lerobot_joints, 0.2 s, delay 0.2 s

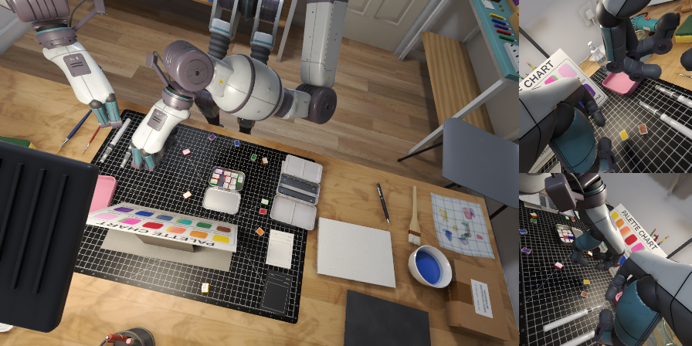R joints 63 58 -43 126 61 -65 9, 606 -178 118, 1 1 -100, 70 71 1, 8, tips 24 38 133, 26 78 136, 9 54 93. L joints 57 17 -44 117 13 -92 35, 650 -51 61, 2 -1 -100, -96 28 -2, 10, tips 24 -37 133, 26 -80 135, 9 -54 93. Torso joints 420. Base. Camera 948 177 654, -49 5 -87, -21 96 17
{"right_j1.pos": 63.4, "right_j2.pos": 58.3, "right_j3.pos": -42.7, "right_j4.pos": 125.7, "right_j5.pos": 61.3, "right_j6.pos": -64.8, "right_j7.pos": 8.9, "right_grip.pos": 6, "right_thumb_x.pos": 24.4, "right_thumb_y.pos": 38.2, "right_thumb_z.pos": 133.2, "right_index_x.pos": 26.0, "right_index_y.pos": 78.4, "right_index_z.pos": 135.8, "right_middle_x.pos": 8.9, "right_middle_y.pos": 54.1, "right_middle_z.pos": 92.6, "left_j1.pos": 56.7, "left_j2.pos": 16.7, "left_j3.pos": -43.9, "left_j4.pos": 117.0, "left_j5.pos": 12.5, "left_j6.pos": -91.5, "left_j7.pos": 34.7, "left_grip.pos": 8, "left_thumb_x.pos": 23.8, "left_thumb_y.pos": -37.0, "left_thumb_z.pos": 132.8, "left_index_x.pos": 26.1, "left_index_y.pos": -79.8, "left_index_z.pos": 135.1, "left_middle_x.pos": 8.6, "left_middle_y.pos": -54.5, "left_middle_z.pos": 92.8, "t1.pos": 420.0, "forward.pos": 0.0, "left.pos": 0.0, "turn_left.pos": 0.0}

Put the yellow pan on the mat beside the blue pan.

{"right_j1.pos": 63.4, "right_j2.pos": 58.2, "right_j3.pos": -42.8, "right_j4.pos": 125.8, "right_j5.pos": 61.1, "right_j6.pos": -64.9, "right_j7.pos": 9.0, "right_grip.pos": 6, "right_thumb_x.pos": 24.4, "right_thumb_y.pos": 38.3, "right_thumb_z.pos": 133.2, "right_index_x.pos": 25.9, "right_index_y.pos": 78.4, "right_index_z.pos": 135.7, "right_middle_x.pos": 8.9, "right_middle_y.pos": 54.4, "right_middle_z.pos": 92.2, "left_j1.pos": 56.5, "left_j2.pos": 14.0, "left_j3.pos": -45.0, "left_j4.pos": 115.5, "left_j5.pos": 7.2, "left_j6.pos": -93.1, "left_j7.pos": 38.7, "left_grip.pos": 8, "left_thumb_x.pos": 23.8, "left_thumb_y.pos": -36.8, "left_thumb_z.pos": 132.9, "left_index_x.pos": 25.9, "left_index_y.pos": -79.2, "left_index_z.pos": 135.1, "left_middle_x.pos": 8.6, "left_middle_y.pos": -54.3, "left_middle_z.pos": 92.4, "t1.pos": 420.0, "forward.pos": -0.1, "left.pos": 0.1, "turn_left.pos": 0.0}
